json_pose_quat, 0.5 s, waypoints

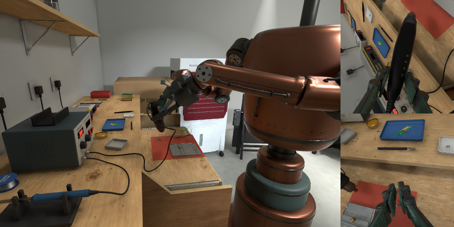R 277 -581 143, 60 -23 -77, -35 -94 0, 8. L 484 -420 243, 16 -78 -61, 40 62 -68, 37. Camera 1009 28 449, -78 -56 -29, -58 81 1
{"right": {"position": [0.277, -0.581, 0.143], "rotation": [0.063, 0.925, -0.168, 0.336], "gripper": 0.008}, "left": {"position": [0.484, -0.420, 0.243], "rotation": [0.161, 0.150, 0.885, -0.411], "gripper": 0.037}}

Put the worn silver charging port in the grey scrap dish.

{"right": {"position": [0.454, -0.549, 0.179], "rotation": [0.071, 0.916, -0.194, 0.345]}, "left": {"position": [0.603, -0.286, 0.230], "rotation": [-0.042, -0.117, 0.899, -0.421], "gripper": 0.027}}
